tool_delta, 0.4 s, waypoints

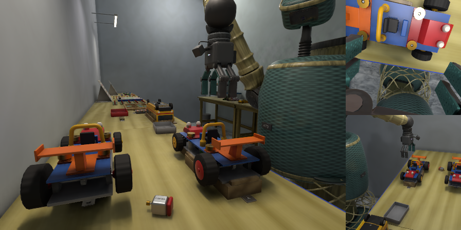R 131 44 560, 0 100 0, -21 0 98, 112. Camera 246, 0 18 98, 100 0 0

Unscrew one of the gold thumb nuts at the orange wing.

R503486499500500519500
